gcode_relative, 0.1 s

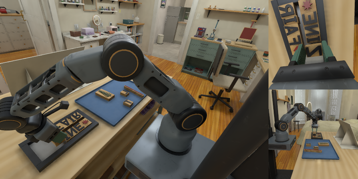R 434 305 907, 1 -43 -90, -100 -1 0, 49. Base. Camera 29 413 1351, 45 -71 -55, -81 -58 8

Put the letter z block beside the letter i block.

G91 G1 X0.4 Y-0.5 Z-2.4 A0.0 B0.0 C0.0 S38.6
